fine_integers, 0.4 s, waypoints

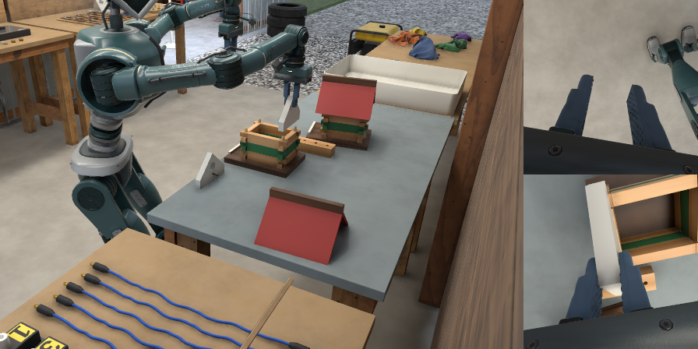R 560 -31 233, -1 -1 -100, -87 49 1, 17. L 368 376 282, -1 0 -100, -50 -87 0, 35. Base. Camera 364 -1481 736, 7 88 -47, 100 -6 4
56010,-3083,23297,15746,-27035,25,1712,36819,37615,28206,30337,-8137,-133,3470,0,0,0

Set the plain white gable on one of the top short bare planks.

56257,-2296,21297,15784,-27112,45,0,36872,37588,28276,30302,-8248,-117,3470,44,35,1
